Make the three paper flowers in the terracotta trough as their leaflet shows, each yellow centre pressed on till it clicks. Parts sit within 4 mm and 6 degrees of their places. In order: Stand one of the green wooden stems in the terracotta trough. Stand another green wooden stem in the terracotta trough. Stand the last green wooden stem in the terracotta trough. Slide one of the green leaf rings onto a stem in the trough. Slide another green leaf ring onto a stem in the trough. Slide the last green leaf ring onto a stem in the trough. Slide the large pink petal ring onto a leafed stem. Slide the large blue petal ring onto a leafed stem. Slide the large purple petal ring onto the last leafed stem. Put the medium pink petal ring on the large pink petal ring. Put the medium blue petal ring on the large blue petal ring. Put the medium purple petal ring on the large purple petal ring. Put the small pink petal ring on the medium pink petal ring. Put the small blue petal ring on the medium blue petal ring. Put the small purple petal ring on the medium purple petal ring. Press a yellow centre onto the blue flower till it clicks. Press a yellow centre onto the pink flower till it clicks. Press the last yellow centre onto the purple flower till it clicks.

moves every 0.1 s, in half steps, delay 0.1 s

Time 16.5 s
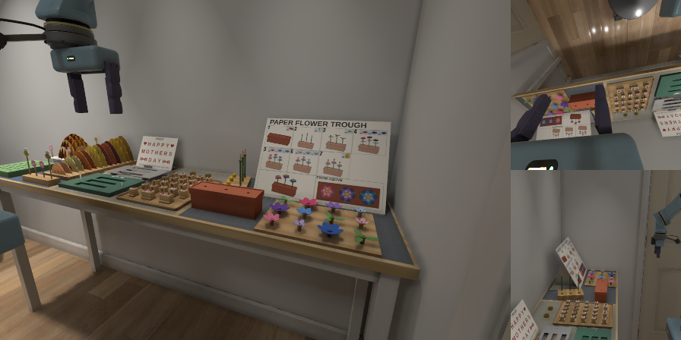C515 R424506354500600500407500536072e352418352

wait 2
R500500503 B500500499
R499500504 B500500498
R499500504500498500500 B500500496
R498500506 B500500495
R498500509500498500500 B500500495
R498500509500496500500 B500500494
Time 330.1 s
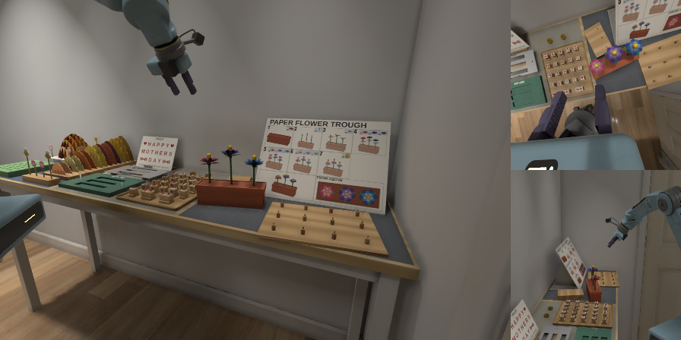C515 R457494412525580555591500460046e367427379

R511516506500508500474
R521532512500518500500
R530548520500526500500
R536554519501530498500
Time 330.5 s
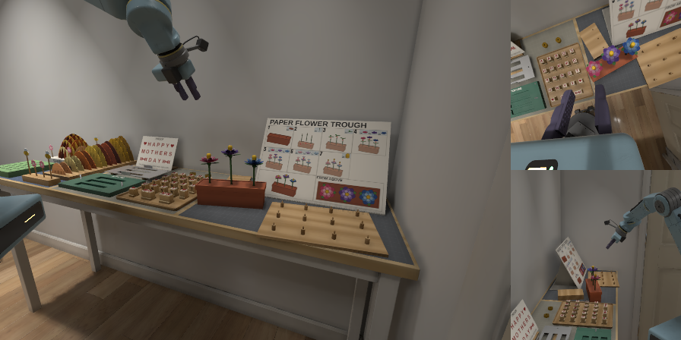C515 R461500414531580552586500449019e369430385

R539558522503532500500
R539560522502534501500e519542559
R539560522500534500500
R538560523500534500500
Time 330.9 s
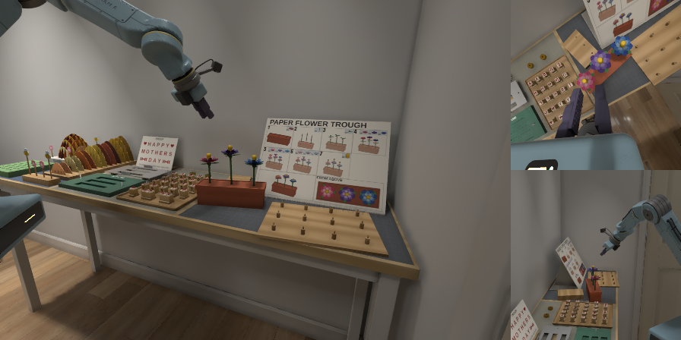C515 R469513418543580543571500429020e374439397

R538558521501532498500
R533554520501530498500
R524538515500522500500
R516526508500516500500
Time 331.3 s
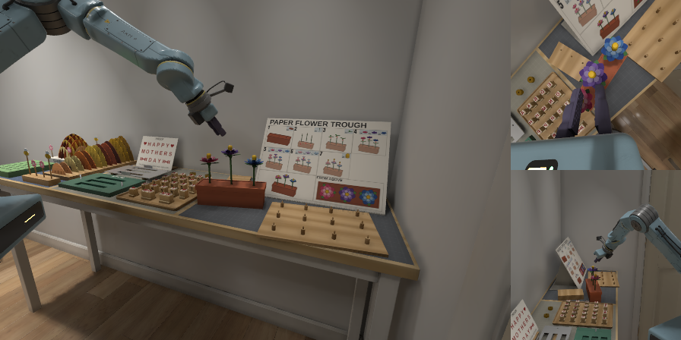C515 R476524422551580532554500416020e377448406

R510514503
R503506503500504500500
R500500500
hold
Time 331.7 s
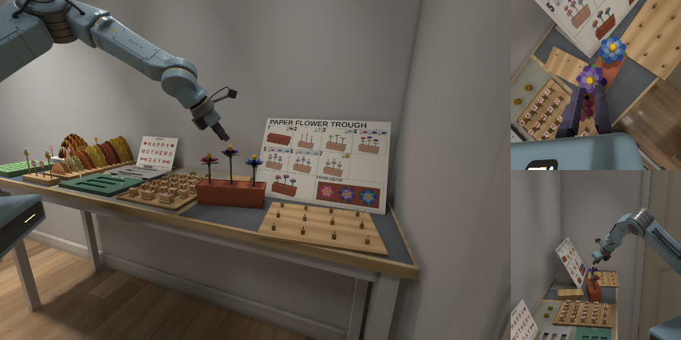C515 R478526423552580530550500413020e378450408

hold
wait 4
R514508509
R524516518
R523522516500498500500
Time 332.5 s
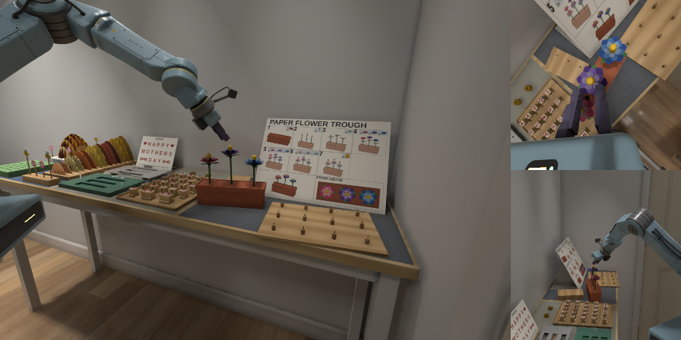C515 R480527424552580530550500413020e380453409

R512520510
R506516502
R502514501
hold
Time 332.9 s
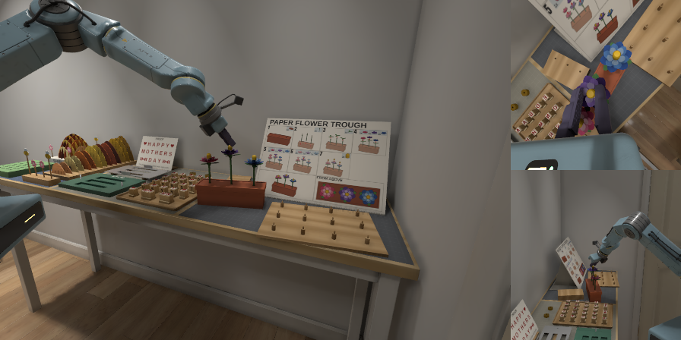C515 R482531426552580531551500414020e383455410

R500502500
hold
hold
R500500500500502500495
hold
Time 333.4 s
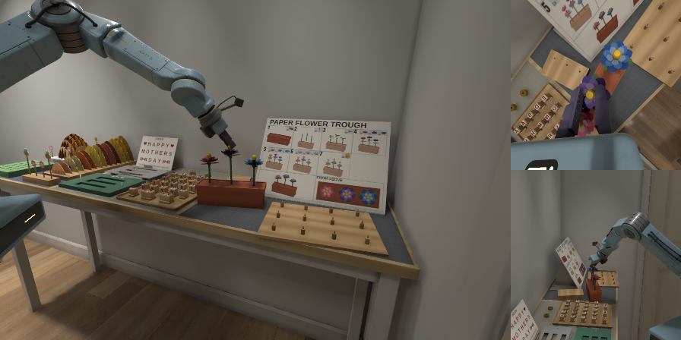C515 R482531426552580531551500414020e383455410

hold
hold
hold
R501500498
R503500497
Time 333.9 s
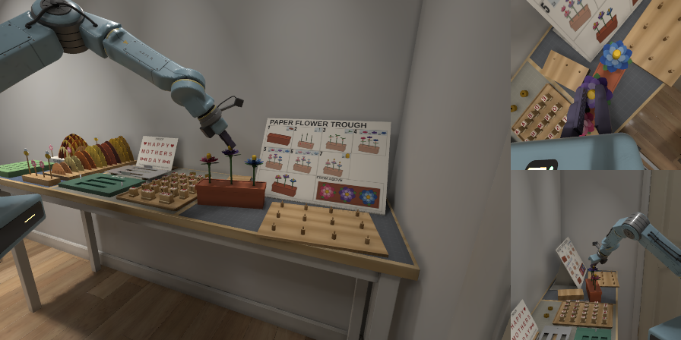C515 R482531426553580530550500413015e383455410

hold
R500500497
hold
R501500498
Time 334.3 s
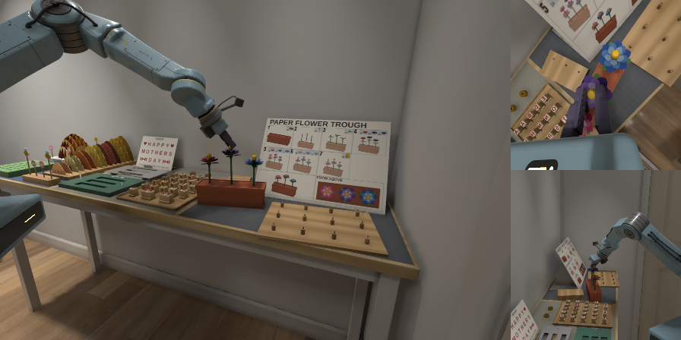C515 R482531425553580530550500413015e383455410

hold
hold
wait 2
R500500500500500500504
hold
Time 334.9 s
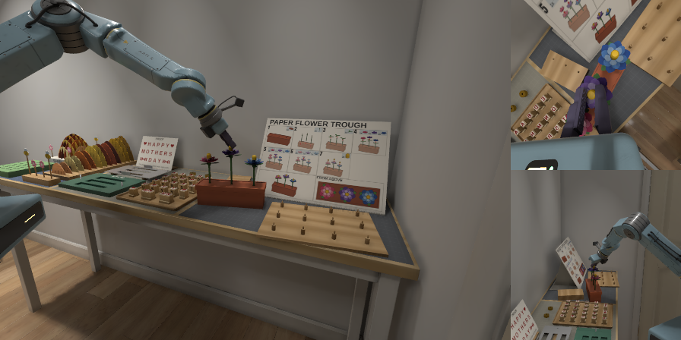C515 R483531425553580530550500413018e383455410

hold
R501500498
hold
R501498498
R501492498
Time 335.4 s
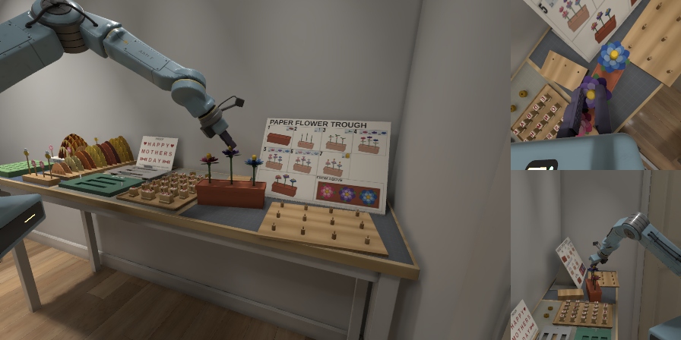C515 R483531425553580530550500413019e383455410

R501482498
R500472500
R500464500
R500470500
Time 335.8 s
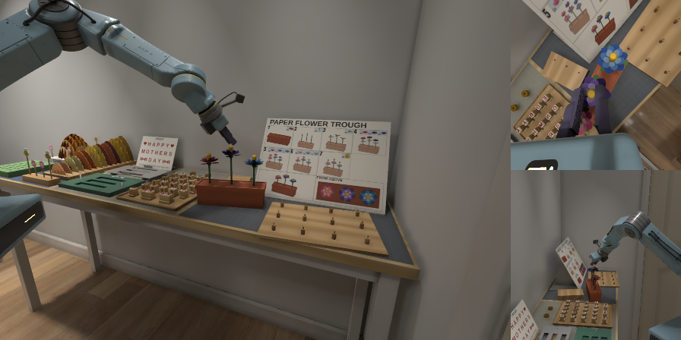C515 R483527425552580530550500413019e382453409

hold
hold
R500500500
hold
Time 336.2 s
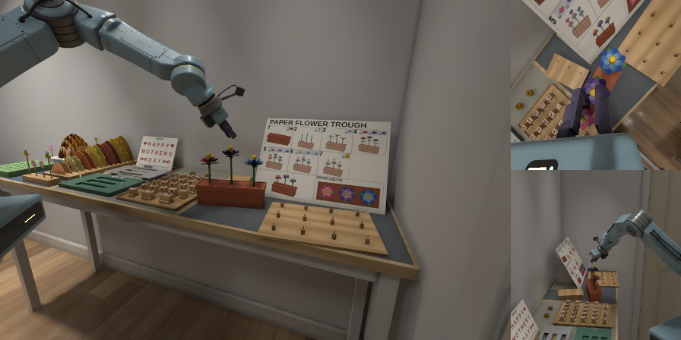C515 R483524425552580530550500413019e381452408

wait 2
R486478491500500500527
R470454480e465466486
R455434473e450454479
R449424471e440446469
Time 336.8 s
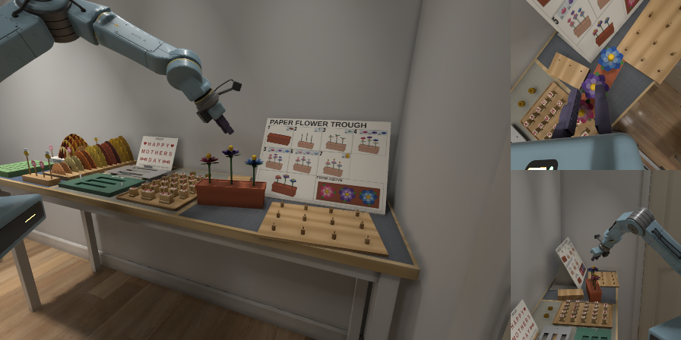C515 R478517422553580530550500413035e375446405

R444420467500500500500e437444461
R444418464e433446458
R444418467e435452457
R447422470e436458458
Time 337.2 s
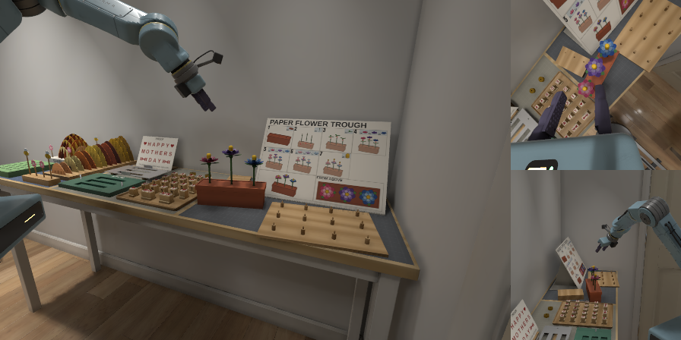C515 R466500415553579531550500414046e360434396

R455434473
R468452479
R482472488
R491486495
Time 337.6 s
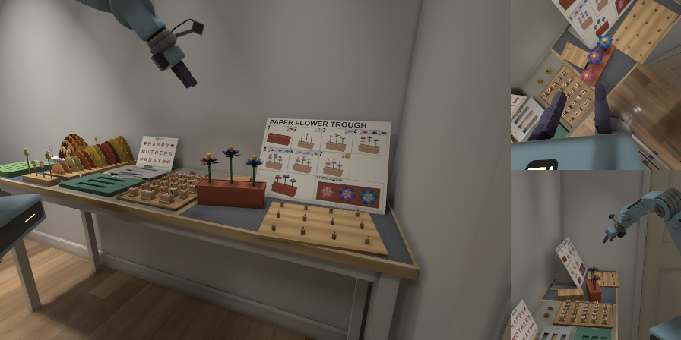C515 R458487410552579531550501414046e352429390

hold
hold
hold
hold
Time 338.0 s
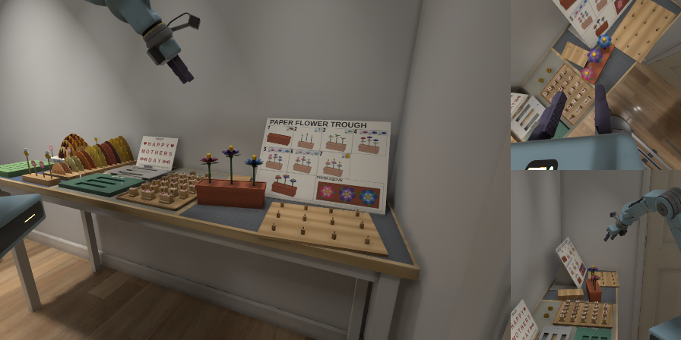C515 R457487409552580531550500413046e351429390

hold
hold
hold
hold
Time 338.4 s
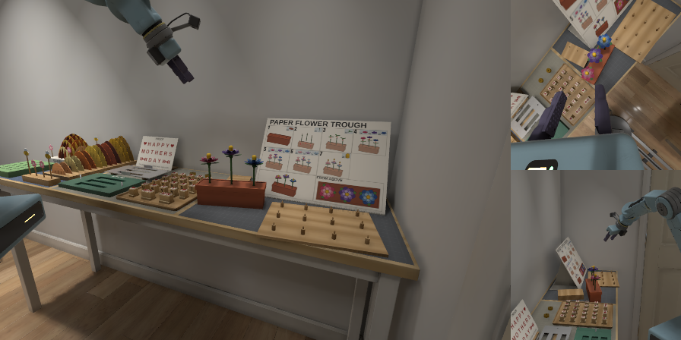C515 R457487409552580531550500413046e351429390

hold
